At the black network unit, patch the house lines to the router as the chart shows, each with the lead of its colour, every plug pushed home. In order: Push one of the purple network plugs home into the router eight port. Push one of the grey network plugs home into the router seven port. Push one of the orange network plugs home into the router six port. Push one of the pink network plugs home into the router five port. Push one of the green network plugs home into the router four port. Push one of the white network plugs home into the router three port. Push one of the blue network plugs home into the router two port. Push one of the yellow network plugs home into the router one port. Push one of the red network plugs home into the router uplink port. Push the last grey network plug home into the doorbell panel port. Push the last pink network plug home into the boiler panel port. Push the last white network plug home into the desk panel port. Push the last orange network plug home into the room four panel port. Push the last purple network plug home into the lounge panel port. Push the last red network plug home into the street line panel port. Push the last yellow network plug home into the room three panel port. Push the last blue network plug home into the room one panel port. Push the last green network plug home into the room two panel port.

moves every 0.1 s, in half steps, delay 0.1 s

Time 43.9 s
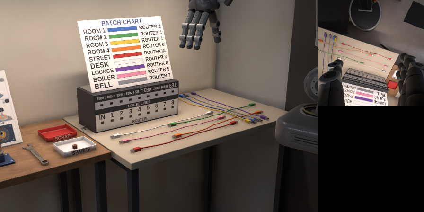C518 R540553615500600500437500423152t500408676i530590678m500590678r470590678e632486578

hold
Ri500503499r500503499
Ri500513494r500513494
Ri500520490r500520490
Ri500528482r500528482
Ri500522485r500522485
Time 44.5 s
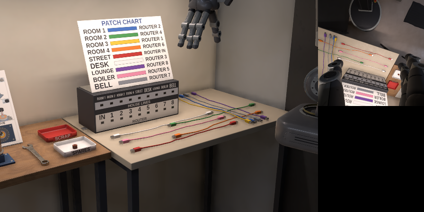C518 R540553615500600500437500423152t500408676i530605672m500590678r470605672e632486578

Ri500515489r500515489
Ri500508494r500508494
hold
Rt500501500m500499500
R509506505t500509500m500491500
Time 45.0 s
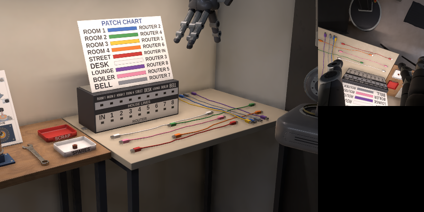C518 R540553615500600500437500423152t500407676i530624657m500590678r470624657e632486578

R523516514t500512500m500488500
R540530526500502500500t500511500m500489500
R555542536501504503500t500509499m500490499
R566548543501506503500t500508499m500489499
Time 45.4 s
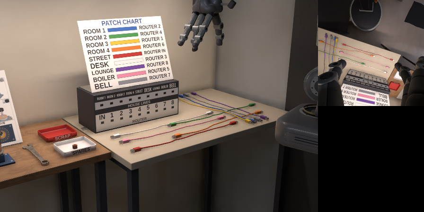C518 R545557618500600500436500423137t500418676i530624658m500579679r470624658e635486577

R571552545502508501500t500507500m500489500
R573554548504508501500t500507500m500488500
R573554548503506503500t500507500m500488500
R575554547501506503500t500507500m500488500
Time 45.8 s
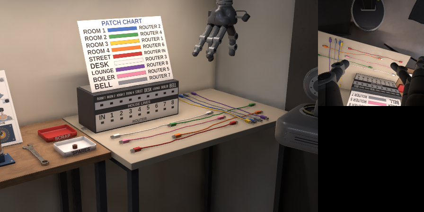C518 R560568628498600502432500426116t500426676i530624658m500566678r470624658e642486572

R575556547502508501500t500508500m500488500
R573556548504508501500t500508499m500488500
R573554548504506501500t500509500m500488500
R573554546504506501500t500510500m500488500
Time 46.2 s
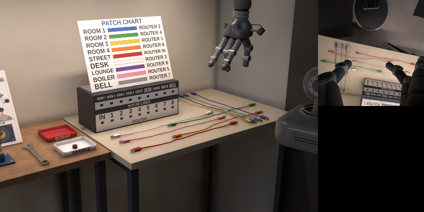C518 R577581639496600503428499430094t500434676i530624658m500551678r470624658e647487569

R573554546502506501500t500510500m500488500
R573554546502506501500t500510500m500488500
R571552547504506501500t500509500m500488500
R562546540t500511500m500488500
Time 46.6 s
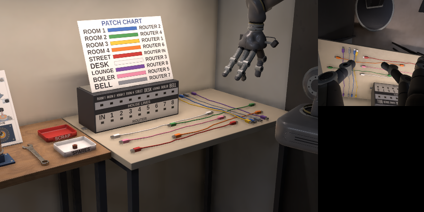C518 R593593649495600504426499433070t500445676i530624658m500538678r470624658e647487570

R549536531503502499500t500512500m500488500
R534528524503502499500t500512500m500495500
R526520517t500512500m500495500
R518510510t500512500m500496500
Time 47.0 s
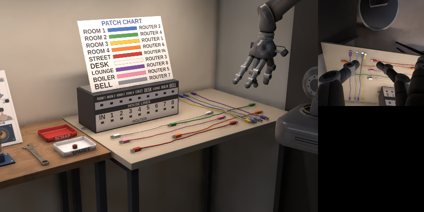C518 R605602656495600506424500435045t500456676i530624658m500525678r470624658e644486573

Rt500513500
R500500500t500513500m500498500
Rt500504499m500493498
Rt500502500m500499500
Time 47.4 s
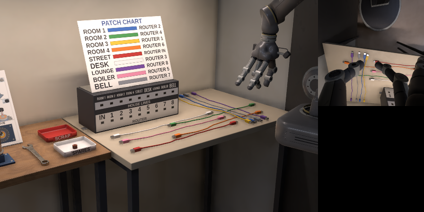C518 R607603658495600506424500435028t500470676i530624658m500521678r470624658e644486574

Rt500504499m500496499
R500498500t500513496i500498502m500485494r500498502
R501488496t500504500i500501499m500503501r500501499
R504474493
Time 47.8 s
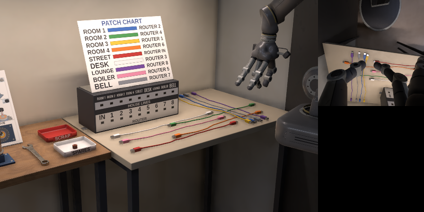C518 R607603658495600506424500435017t500475675i530623658m500515676r470623658e644486574

R508464490
R508462488i500502498m500505501r500502498
R507472492
R503488497
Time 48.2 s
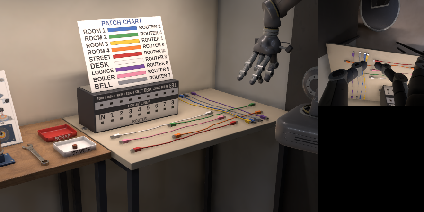C518 R608596656495600507424500435020t500477676i530623659m500521678r470623659e648487569

Ri500503497r500503497
hold
hold
B505500500
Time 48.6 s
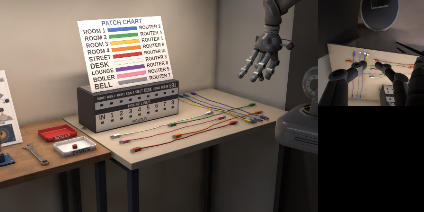C518 R609595655495600506424500435021t500477676i530622659m500521678r470622659e649487568

B516500500
B531500501
B544500501
B552500501
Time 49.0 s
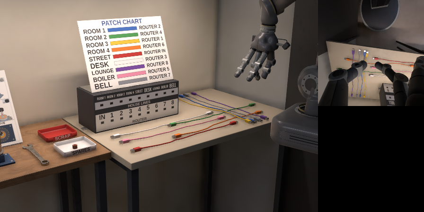C518 R604594659495600507424500435021t500477676i530622659m500521678r470622659e643487572

B555500501
B553500501
B546500501
B534500501
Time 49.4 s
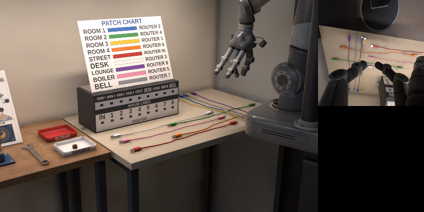C518 R584595674495600506424500435021t500477676i530622659m500521678r470622659e625487587

B519500500
hold
hold
hold
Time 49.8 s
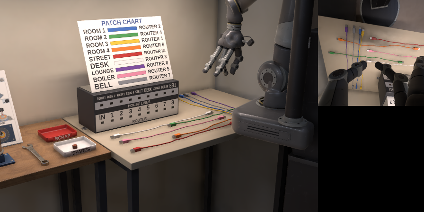C518 R577595681495600506424500435021t500477676i530622659m500521678r470622659e617487593

hold
hold
hold
hold
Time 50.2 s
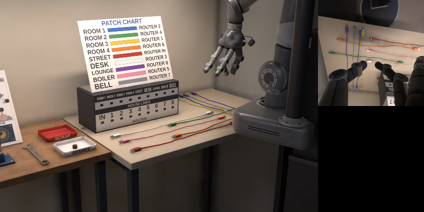C518 R577595680495600506424500435021t500477676i530622659m500521678r470622659e618487593

hold
hold
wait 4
Re497492503
R500502500
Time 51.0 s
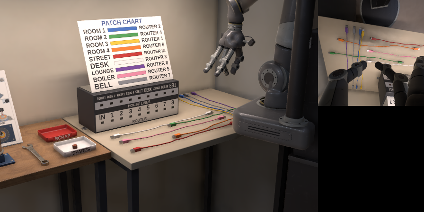C518 R577595680495600506424500435021t500477676i530622659m500521678r470622659e618487593

Re495480509
Re492474510
Re490468511
Re489468513
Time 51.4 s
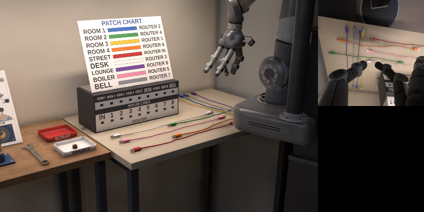C518 R577595680495600506424500435021t500477676i530622659m500521678r470622659e616483595

Re489464515
Re487460519
Re485458520
Re482458521
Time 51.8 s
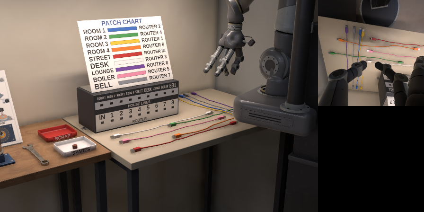C518 R577595680495600506424500435021t500477676i530622659m500521678r470622659e614475598

Re482458521
Re482458523
Re481460525
Re481460525
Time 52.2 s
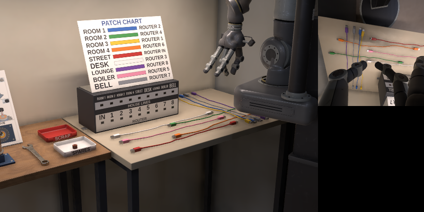C518 R577595680495600506424500435021t500477676i530622659m500521678r470622659e609465604

Re480462527
Re478462526
Re478464526
Re482470523
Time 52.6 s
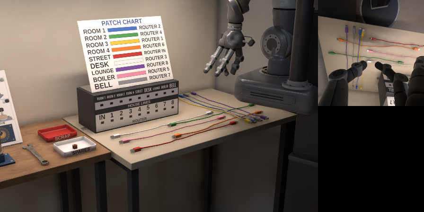C518 R577595680495600506424500435021t500477676i530622659m500521678r470622659e605457610

R500498500e485476518
Re489480515
Re492484512
hold
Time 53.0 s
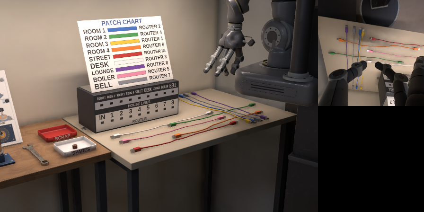C518 R577595680495600506424500435021t500477676i530622659m500521678r470622659e601451615

R500498500
hold
hold
hold
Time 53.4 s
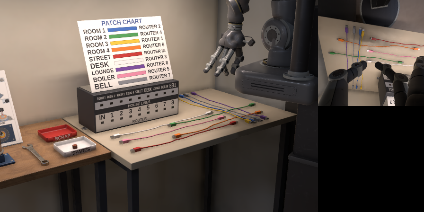C518 R577595680495600506424500435021t500477676i530622659m500521678r470622659e601450615

hold
B506500500
B516500500
B520500500
B513500500
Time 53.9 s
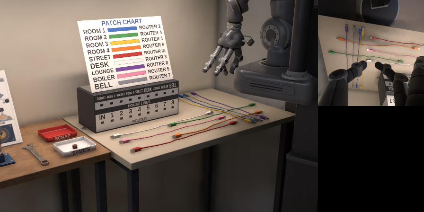C518 R575594682495600507424500435021t500477676i530622659m500521678r470622659e598450617

hold
hold
hold
hold
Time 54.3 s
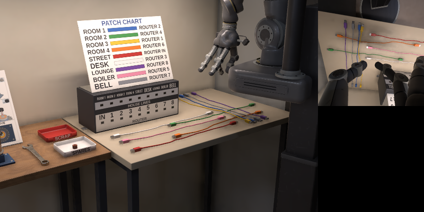C518 R572594684495600506424500435021t500477676i530622659m500521678r470622659e596450619

hold
hold
hold
hold
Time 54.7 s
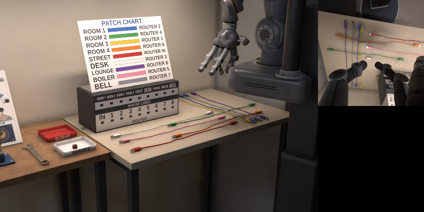C518 R572595684495600506424500435021t500477676i530622659m500521678r470622659e596450619

hold
hold
hold
hold
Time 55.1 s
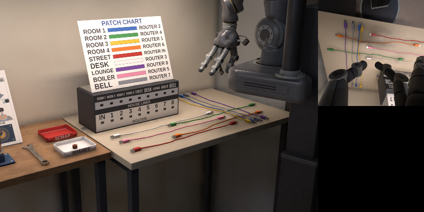C518 R572595684495600506424500435021t500477676i530622659m500521678r470622659e596450619

hold
R499502502
R498508518
R495516539
R491528563500498500500
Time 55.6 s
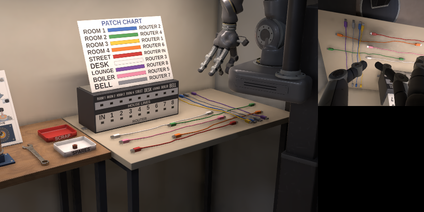C518 R572596687495600506424500435021t500477676i530622659m500521678r470622659e594451621

R492536580
R491540588500498500500
R489540594
R488540597502498501500
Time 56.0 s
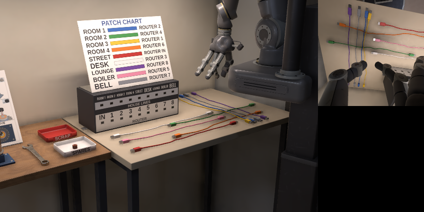C518 R570604705495600505425500434021t500477676i530622659m500521678r470622659e585456638

R486538599502496501500
R484538598
R482536597502498501500
R482536597502498501500
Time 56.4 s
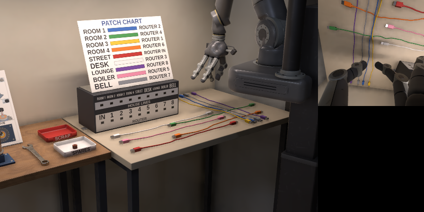C518 R567613726495600505427500432021t500477676i530622659m500521678r470622659e579467657

R479536599
R479534599502498501500
R477534598e482568559
R477534598502498501500e481574555
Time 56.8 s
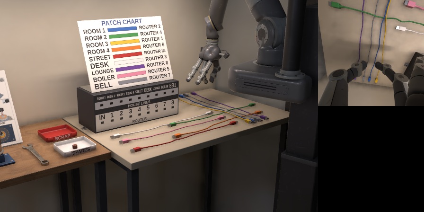C518 R563621748495600505428500431021t500477676i530622659m500521678r470622659e576481673

R476534597502498501500e486578552
R476534597504498501500e490584554
R474534597504498501500
R474534590502498501500
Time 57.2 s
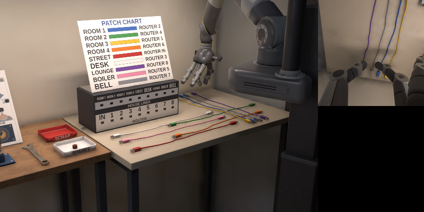C518 R557629770495600505429500430021t500477676i530622659m500521678r470622659e572499685

R474532582502498501500
R479530569e512590534
R483526556e513582525
R489522539e510566520
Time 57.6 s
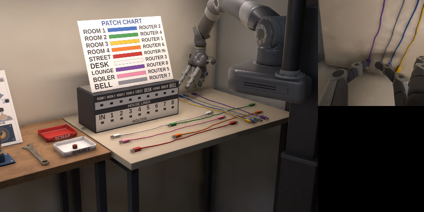C518 R552636786495600504430500429021t500477676i530622659m500521678r470622659e573522695

R490520522e505544510
R494512513e501526504
R498504506e499510502
hold
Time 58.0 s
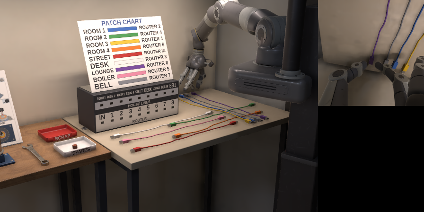C518 R551640791495600505429500429021t500477676i530622659m500521678r470622659e574534698

hold
R500500500
hold
hold
R496510499
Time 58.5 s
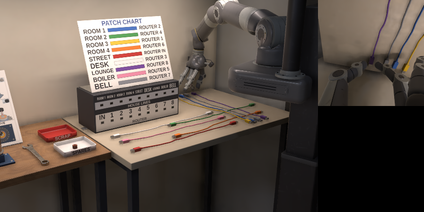C518 R551640791495600505429500429021t500477676i530622659m500521678r470622659e574534698

R493520496500502500500
R493528496
R494526498
R498518499
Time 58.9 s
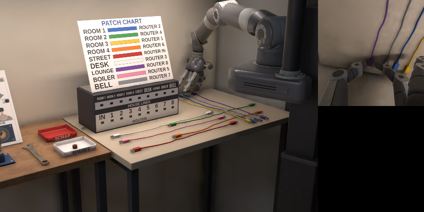C518 R550643791495600505429500430021t500477676i530622659m500521678r470622659e573536698

hold
R500500500
hold
hold
R500504500
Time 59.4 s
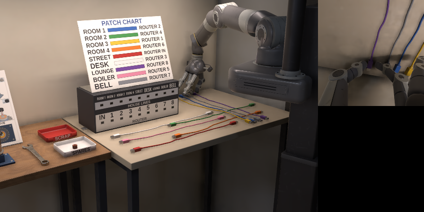C518 R550646791495600505429500430021t500477676i530622659m500521678r470622659e573538698

R500506500
R500510500
R500510500
R500510500
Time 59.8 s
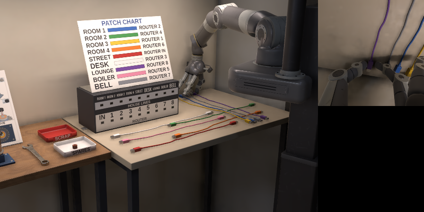C518 R550647791495600505429500430021t500477676i530622659m500521678r470622659e573539698

R500500500
hold
hold
hold
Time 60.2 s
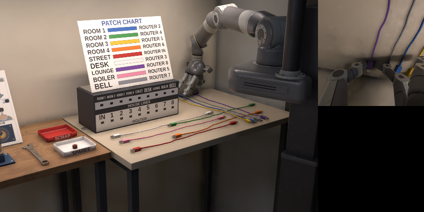C518 R550647791495600506429500430021t500477676i530622659m500521678r470622659e573540698

hold
hold
R501504498499502502500
R501506496t500504500i500502498m500496500r500502498
R501508496m500495500
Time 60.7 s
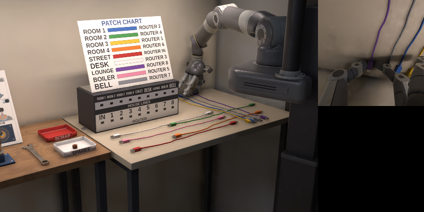C518 R550647791494600506428500430021t500477676i530622659m500521678r470622659e574539698

Rt500504500
Rt500505500i500503497m500495500r500503497
Rm500495500
Rt500505500m500499500
